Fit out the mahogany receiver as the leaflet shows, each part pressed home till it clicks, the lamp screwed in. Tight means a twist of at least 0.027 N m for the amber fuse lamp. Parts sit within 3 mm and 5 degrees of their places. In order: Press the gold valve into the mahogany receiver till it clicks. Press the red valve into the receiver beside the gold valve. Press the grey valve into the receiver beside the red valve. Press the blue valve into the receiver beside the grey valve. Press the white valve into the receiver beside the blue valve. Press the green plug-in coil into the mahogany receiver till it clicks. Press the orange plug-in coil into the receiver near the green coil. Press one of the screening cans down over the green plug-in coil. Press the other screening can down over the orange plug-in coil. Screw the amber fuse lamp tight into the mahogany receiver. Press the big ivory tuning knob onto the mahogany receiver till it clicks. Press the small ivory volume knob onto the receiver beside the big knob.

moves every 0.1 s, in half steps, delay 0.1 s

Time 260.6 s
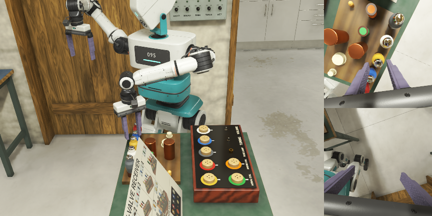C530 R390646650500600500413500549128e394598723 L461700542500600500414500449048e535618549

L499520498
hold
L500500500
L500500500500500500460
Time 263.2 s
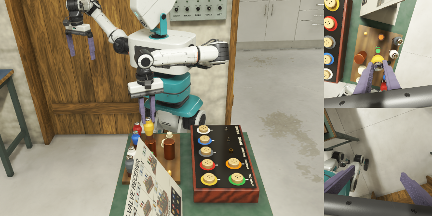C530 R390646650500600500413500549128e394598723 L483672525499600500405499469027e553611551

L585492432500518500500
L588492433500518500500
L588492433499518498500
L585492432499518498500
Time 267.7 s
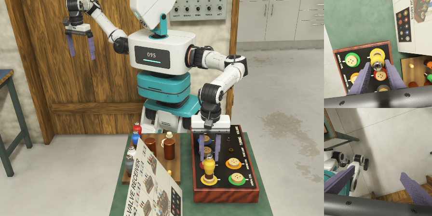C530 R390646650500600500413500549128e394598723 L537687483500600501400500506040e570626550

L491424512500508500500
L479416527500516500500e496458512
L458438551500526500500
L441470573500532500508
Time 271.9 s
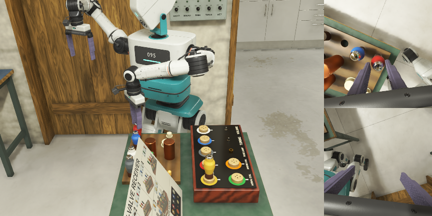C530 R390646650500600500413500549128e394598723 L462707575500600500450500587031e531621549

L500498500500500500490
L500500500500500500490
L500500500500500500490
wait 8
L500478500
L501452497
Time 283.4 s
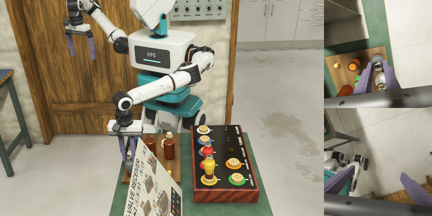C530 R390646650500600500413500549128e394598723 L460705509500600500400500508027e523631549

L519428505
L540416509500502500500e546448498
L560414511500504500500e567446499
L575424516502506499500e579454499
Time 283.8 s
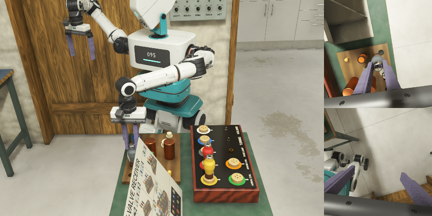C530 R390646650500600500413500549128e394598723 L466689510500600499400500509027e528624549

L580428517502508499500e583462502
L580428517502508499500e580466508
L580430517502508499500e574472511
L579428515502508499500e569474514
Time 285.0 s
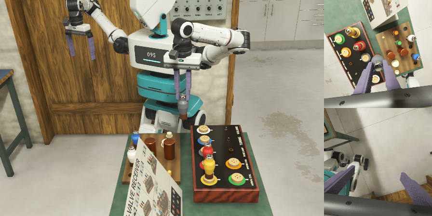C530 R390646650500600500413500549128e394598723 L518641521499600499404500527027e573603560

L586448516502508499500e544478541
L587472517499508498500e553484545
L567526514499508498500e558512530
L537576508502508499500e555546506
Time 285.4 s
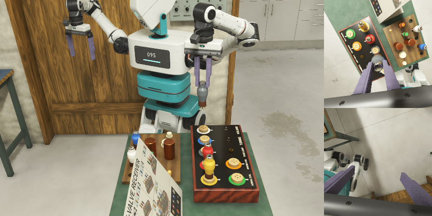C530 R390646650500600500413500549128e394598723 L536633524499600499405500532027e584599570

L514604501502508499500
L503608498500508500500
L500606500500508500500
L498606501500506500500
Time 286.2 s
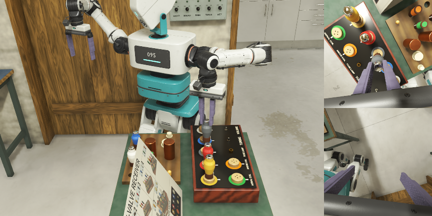C530 R390646650500600500413500549128e394598723 L539678525500600500409500541027e598621569

L500526500
hold
hold
hold
hold
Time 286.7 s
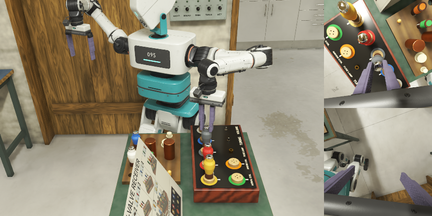C530 R390646650500600500413500549128e394598723 L539683525500600500409500541027e600624569

hold
L498502501
L497504499
L499506498
L500508500
L500510500
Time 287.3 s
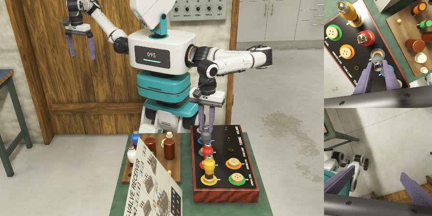C530 R390646650500600500413500549128e394598723 L539683525500600500409500541027e599624568

L500512500
L500512500e503516498
L500514500
L500516500
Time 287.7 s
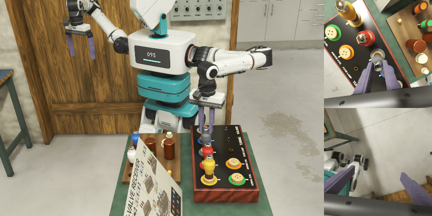C530 R390646650500600500413500549128e394598723 L539685525500600500409500541027e600625568

L500516500
L500520500
L502524499
L502528499
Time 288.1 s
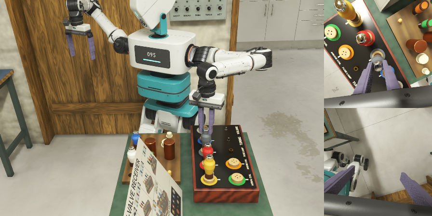C530 R390646651500600500413500549128e394598723 L539686525501600500409501541027e600626568

L500524500
L500528500
L500532500
L500534500
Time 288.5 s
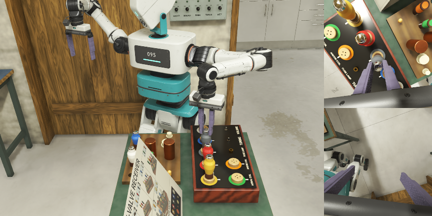C530 R390646651500600500413500549128e394598723 L539687525500600499409501541027e600627568

hold
hold
L500516500
L500502500503500501513
L501498502
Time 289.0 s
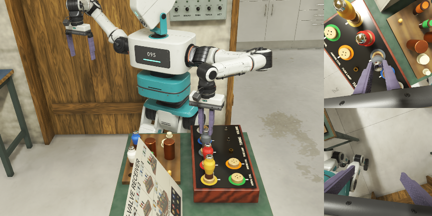C530 R390647651500600500413500549128e394598723 L539687525501600499409501541027e600627568

L499498503501500502500
hold
hold
hold
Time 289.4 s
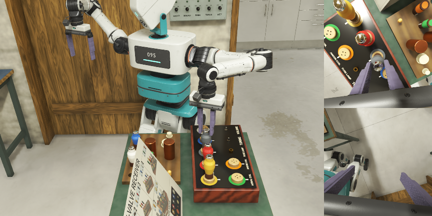C530 R390646650500600500413500549128e394598723 L539687525500600500409500541040e600627568

hold
hold
L502478499
L500452500
L489424504500492500500
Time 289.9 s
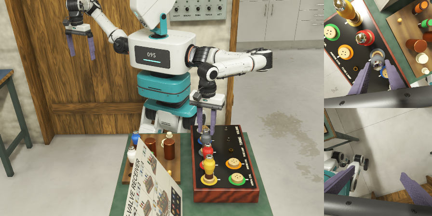C530 R390646650500600500413500549128e394598723 L539685525500600500409500541040e600626568

L476410510500482500500
L450424521500474500500
L425450534500470500508
L408482541502468499500e446450481
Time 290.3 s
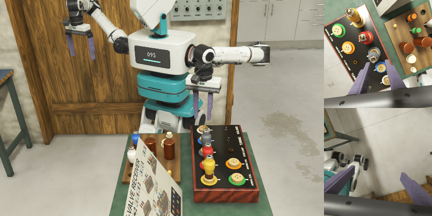C530 R390646650500600500413500549128e394598723 L533668527499600500404500530040e595619566

L400506544500468500500e442454481
L400516544500468500500e437462480
L401520545501468502500e432468480
L400520544501468502500e427468483
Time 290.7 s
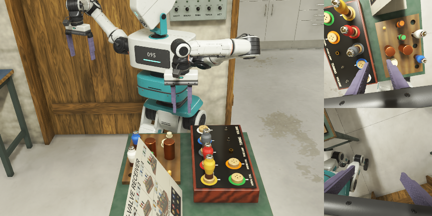C530 R390646650500600500413500549128e394598723 L512667536501600500400501506048e582609562

L400522544501470502500e421470485
L399522542501468502500e416472488
L399522542499468503500e413476491
L400524544499468503500e411482495
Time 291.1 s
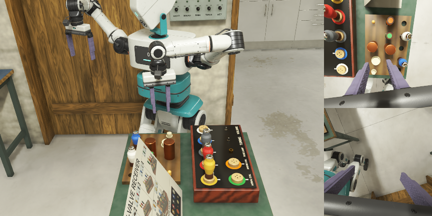C530 R390646650500600500413500549128e394598723 L491671546501600500402501482048e564602558

L404530542499468503500e408488499
L412548536501468502500e414498500
L425568531501470502500e422510498
L445586521499476503500e439522492
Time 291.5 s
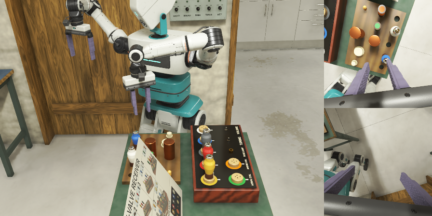C530 R390646650500600500413500549128e394598723 L470678555501600500409501459048e544599558

L468594512499484503500e458530488
L487580505e476528487
L498558501e489522490
L500530500
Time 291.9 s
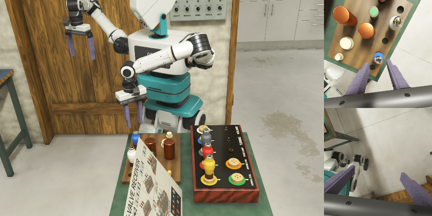C530 R390646650500600500413500549128e394598723 L462697558501600500415501448048e533605556

hold
hold
hold
L499516498
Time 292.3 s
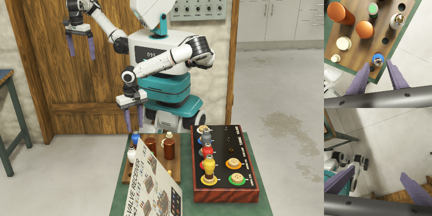C530 R390646650500600500413500549128e394598723 L462700558500600500415500448048e532606555

L499532498
L500538500
L500532500
L500520500
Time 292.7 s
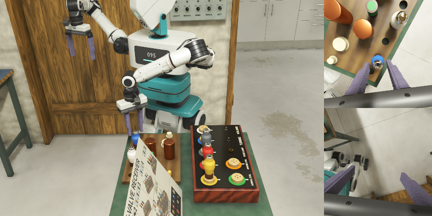C530 R390646650500600500413500549128e394598723 L462707558500600500415500448048e531609554

hold
hold
L500500500500498500460
L500500500500498500460
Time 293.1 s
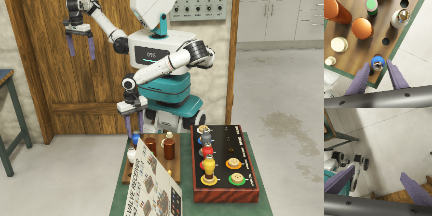C530 R390646650500600500413500549128e394598723 L462708558500600500415500448048e530610554

L500500500500500500460
hold
hold
L500500500500500500469
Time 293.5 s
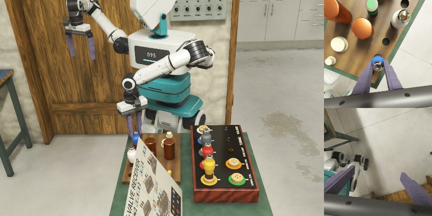C530 R390646650500600500413500549128e394598723 L462708558500600500415500447027e530610554

hold
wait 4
L500476500
L502450499500502500500
L511426498500512500500
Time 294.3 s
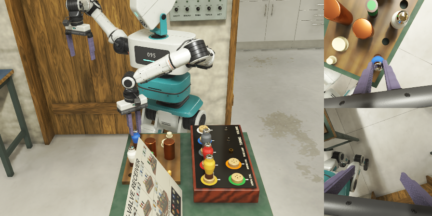C530 R390646650500600500413500549128e394598723 L462705558500600500415500448027e531609554

L523414496500524500500e541466510
L543418493500532500500e557468510
L560430492500538500500e571480506
L577448489502538499500e583494502
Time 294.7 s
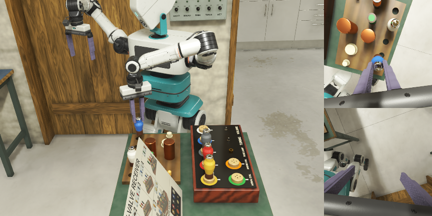C530 R390647650500600500413500549128e394598723 L468688557499600500406499465027e540603556

L587464485501538497500e590502502
L593476484501538497500
L593480484499538498500
L593482484499538498500
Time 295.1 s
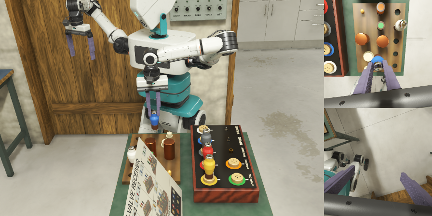C530 R390646650500600500413500549128e394598723 L487680554499600500400499493027e560603557

L594482486501538497500e590526518
L596482485501538497500e589530524
L596482485499538498500e586538527
L595482483499538498500e580546529
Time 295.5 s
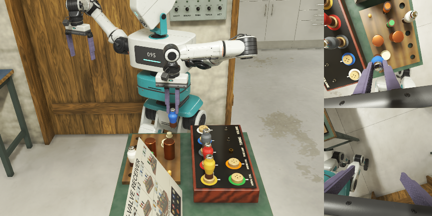C530 R390646650500600500413500549128e394598723 L508676551499600500403499522027e581610561

L593484484501538497500e572546531
L593488484501538497500e567550534
L593498484501538497500e563558535
L582528486499532498500e553562534
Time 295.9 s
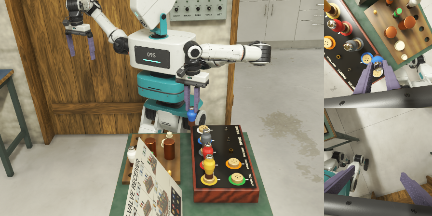C530 R390646650500600500413500549128e394598723 L528673548499600500413499549027e598620568

L564556490499522498500
L536562494499512498500
L514552496
L502530499
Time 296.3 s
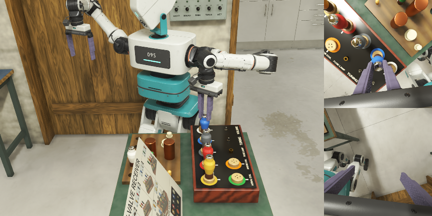C530 R390646650500600500413500549128e394598723 L540684546499600500421500562027e607633575

hold
hold
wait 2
L500500500500498500500
L500504500
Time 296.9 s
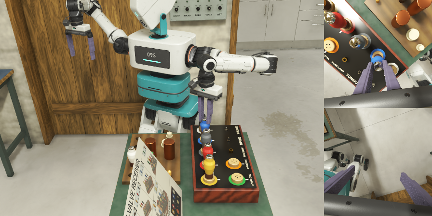C530 R390646650500600500413500549128e394598723 L540686546500600500421500561027e608635575

L500508500
L500510500
L500510500
L501512502
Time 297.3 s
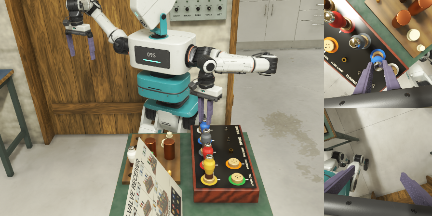C530 R390646650500600500413500549128e394598723 L540688546500600500421500561027e608635575

L501512502
L500514500
L502514499
L502518499
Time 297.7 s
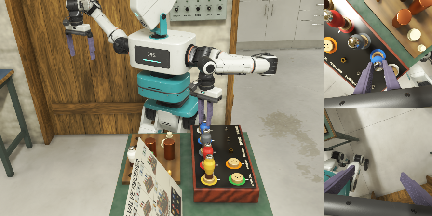C530 R390646650500600500413500549128e394598723 L540689546500600499421500561027e608636575

L502520499
L502524499
L500520500
L500526500
